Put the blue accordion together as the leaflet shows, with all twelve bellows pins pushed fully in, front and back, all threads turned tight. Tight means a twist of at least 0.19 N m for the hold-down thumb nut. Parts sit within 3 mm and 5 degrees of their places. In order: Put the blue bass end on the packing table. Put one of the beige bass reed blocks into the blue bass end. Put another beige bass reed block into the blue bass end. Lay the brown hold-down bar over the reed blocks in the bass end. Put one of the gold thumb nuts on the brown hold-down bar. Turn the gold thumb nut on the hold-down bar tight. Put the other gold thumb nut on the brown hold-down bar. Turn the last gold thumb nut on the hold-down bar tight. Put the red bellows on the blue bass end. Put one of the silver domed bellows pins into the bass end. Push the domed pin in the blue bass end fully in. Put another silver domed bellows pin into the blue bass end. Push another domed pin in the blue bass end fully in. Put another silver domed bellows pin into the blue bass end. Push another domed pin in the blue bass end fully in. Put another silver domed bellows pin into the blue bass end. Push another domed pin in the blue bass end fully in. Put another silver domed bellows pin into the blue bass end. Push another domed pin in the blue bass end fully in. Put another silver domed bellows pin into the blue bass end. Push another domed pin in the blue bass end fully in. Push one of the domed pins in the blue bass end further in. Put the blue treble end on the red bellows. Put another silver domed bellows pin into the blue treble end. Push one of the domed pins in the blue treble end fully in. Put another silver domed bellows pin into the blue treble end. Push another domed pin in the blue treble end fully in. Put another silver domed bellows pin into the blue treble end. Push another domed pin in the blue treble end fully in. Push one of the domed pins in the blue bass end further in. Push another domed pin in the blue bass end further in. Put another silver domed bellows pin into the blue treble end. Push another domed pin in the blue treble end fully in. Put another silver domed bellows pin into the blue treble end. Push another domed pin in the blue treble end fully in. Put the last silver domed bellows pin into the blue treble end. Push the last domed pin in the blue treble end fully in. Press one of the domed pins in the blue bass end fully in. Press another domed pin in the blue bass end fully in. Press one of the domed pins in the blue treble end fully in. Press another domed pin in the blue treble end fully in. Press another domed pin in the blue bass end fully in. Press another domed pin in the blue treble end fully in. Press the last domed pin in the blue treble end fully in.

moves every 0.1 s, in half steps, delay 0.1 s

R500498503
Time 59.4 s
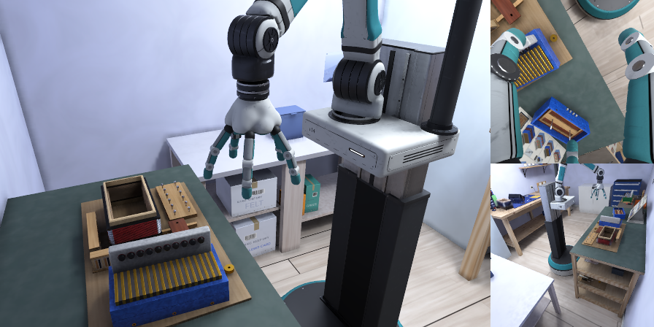C526 R500581417500600500546500411158t500410647i585472647m553573647r447573647l415472647e558472486

R502498504500508500500
R501498506500520500500
R500498510502538501500
R499498512504556501500
R499498512503566502500
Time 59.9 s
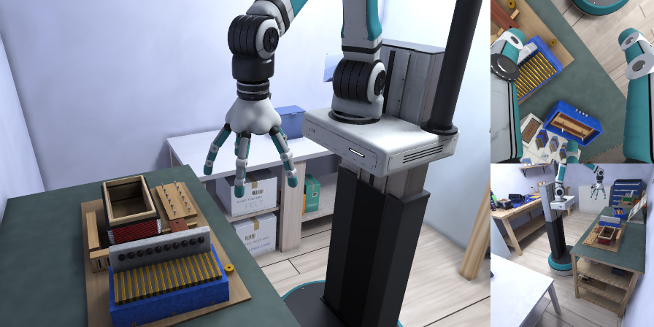C526 R500581418500600501527501404158t500410647i585472647m553573647r447573647l415472647e559472487

R499498512505570503500
R500498514505572503500
R501498513505572503500
R500498514504572505500
R498498513504572505500
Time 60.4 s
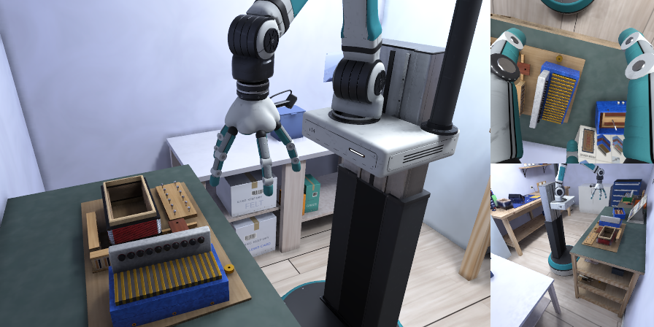C526 R499581421499600506457505410158t500410647i585472647m553573647r447573647l415472647e558472486

R498498513503572507500
R499496512503572507500
R501496513504572508500
R499496512504572508500
R499498512504572508500
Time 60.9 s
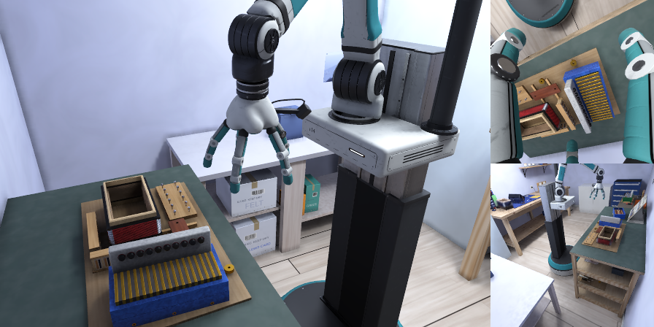C526 R499581423498599511410503457158t500410647i585472647m553573647r447573647l415472647e558472486

R498498513503572510500
R500498514503572510500
R500496514502570511500
R498496513504570512500
R499496512504570512500
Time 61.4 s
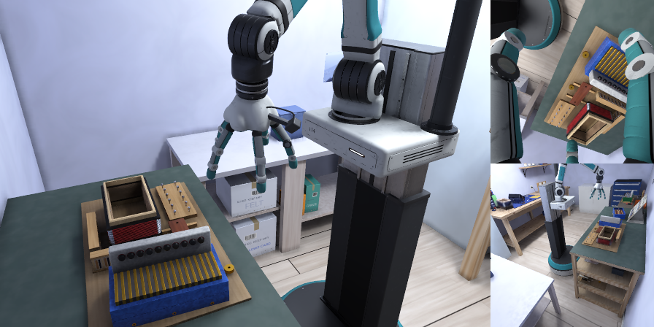C526 R498580426498599515401495515158t500410647i585472647m553573647r447573647l415472647e558472486

R500498510502558511500
R500498510500542507500
R500498507499524504500
R499498504500510503500
R500498503
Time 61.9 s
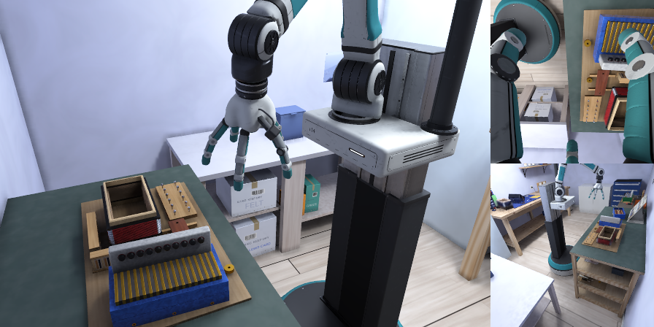C526 R498580428497598517416488553158t500410647i585472647m553573647r447573647l415472647e558472486

hold
hold
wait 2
R503496507
hold
hold
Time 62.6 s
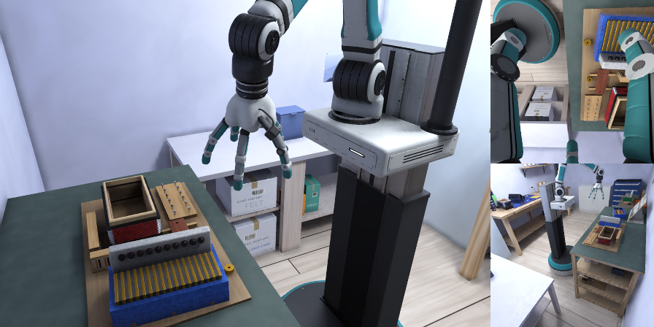C526 R498580428497598517416488552158t500410647i585472647m553573647r447573647l415472647e559472487

hold
R513506482500488497500
R527514458498476496500
R545526426496460495500
R560534402495448494500
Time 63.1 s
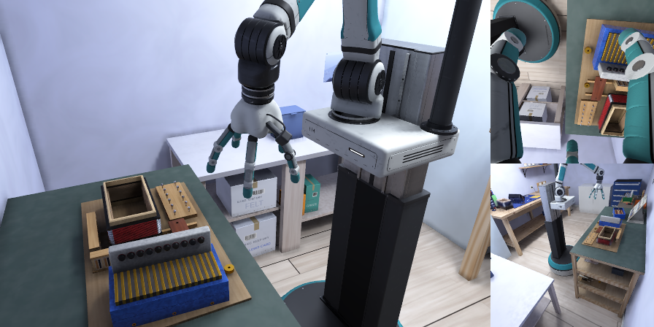C526 R502582421497599516410490542158t500410647i585472647m553573647r447573647l415472647e558473484

R569538389495442494500
R571538386495444494500
R573536387495446494500
R576536390495448494500
R578536391496450495500
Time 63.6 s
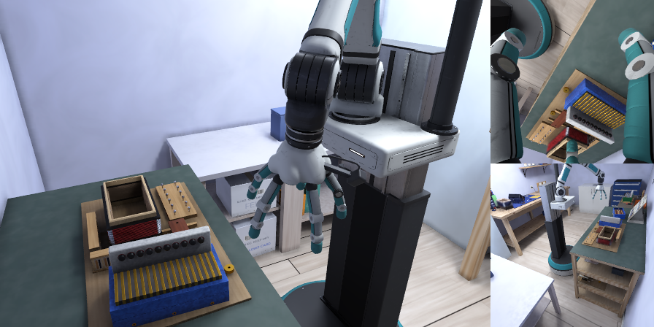C526 R519592391495599511400496493158t500410647i586472647m553573647r447573647l415472647e557479468

R581538393496452495500
R584540395496454495500
R586540399495456494500
R590542404495458494500
R593544407495460497500
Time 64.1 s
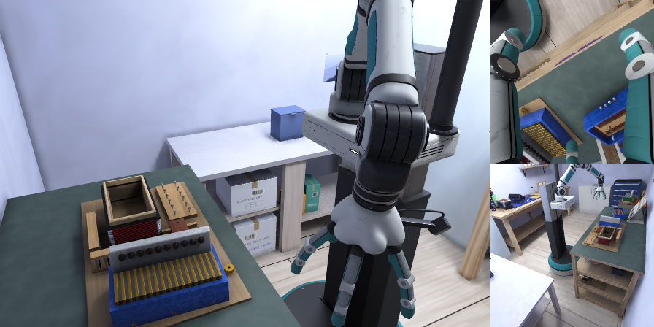C526 R544605359496600507414500449158t500410647i586472647m553573647r447573647l415472647e563494444

R599548413495460497500
R602550418495460497500
R605552425495460497500
R606554430496462495500
R610558438496462495500
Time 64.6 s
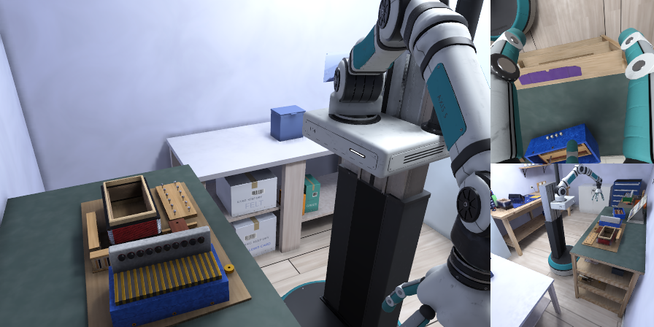C526 R570619337497600504438501421158t500410647i586472647m553573647r447573647l415472647e573514428

R613560445495462497500
R616562455495464497500
R612562464496466495500
R589550478498472496500
R561534490497480498500
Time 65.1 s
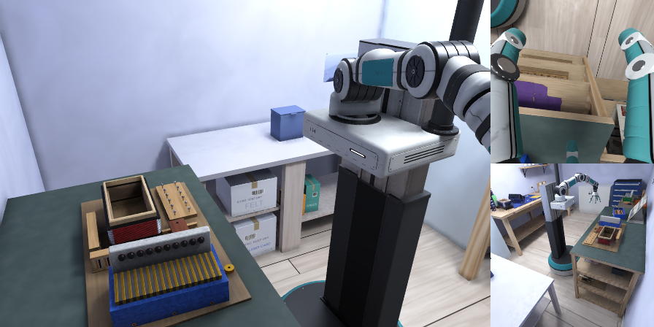C526 R599635325499600502466501406158t500410647i586472647m553573647r447573647l415472647e586537420

R531514495
hold
hold
R499498504
hold
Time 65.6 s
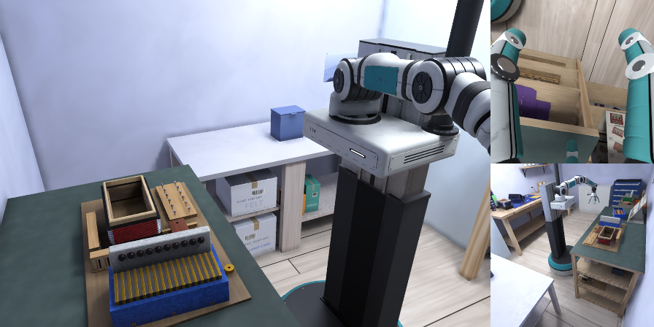C526 R603637324500600500470500405158t500410647i586472647m553573647r447573647l415472647e588540419

hold
B500500499
B502501493
B506503481
B511505467
B515506455
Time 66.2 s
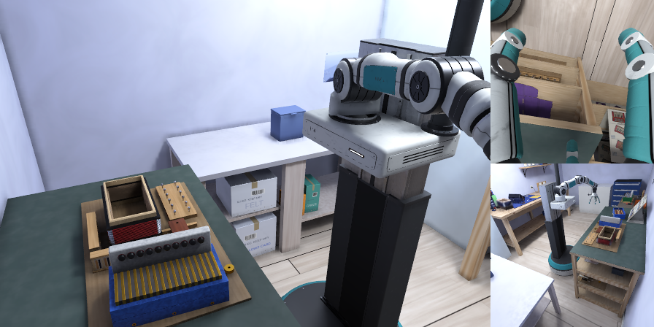C526 R595637322500600500466500406158t500410647i586472647m553573647r447573647l415472647e581540417

B518507444
B520508435
B522509428
B524509425
B525509424
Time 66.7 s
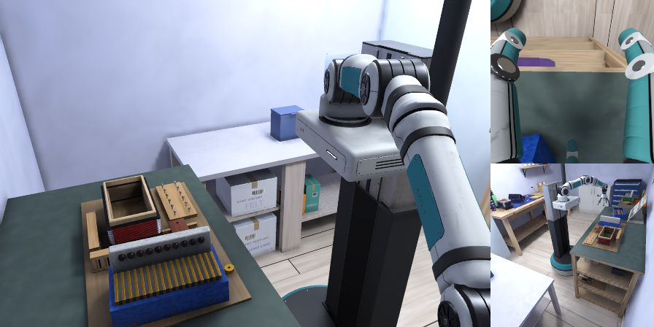C526 R544637317500600500446500416158t500410647i586472647m553573647r447573647l415472647e551540413

B524509425
B522509429
B520508436
B517507445
B513505457
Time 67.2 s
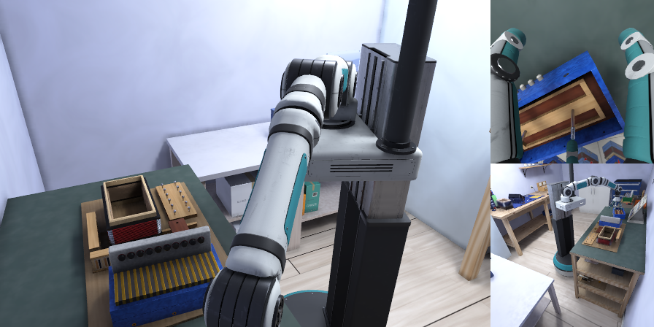C526 R486637326500600500426500433158t500410647i586472647m553573647r447573647l415472647e519539417

B509504470
B505502483
hold
R503498502
hold
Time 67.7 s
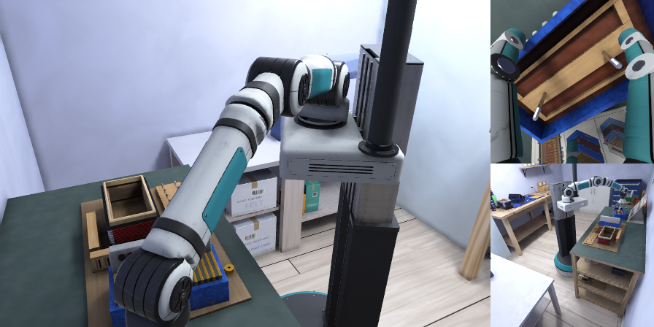C526 R470637332500600500421500439158t500410647i586472647m553573647r447573647l415472647e512539419

hold
hold
hold
hold
R510506500
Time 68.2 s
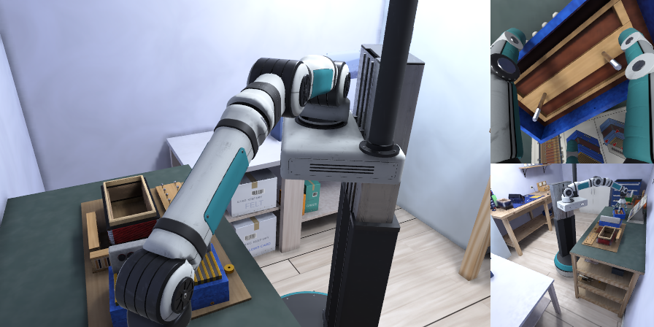C526 R470637332500600500421500439158t500410647i586472647m553573647r447573647l415472647e512540419

R517514497500498500500
R518524498500496500500
R512528501
R506526502
R503520502
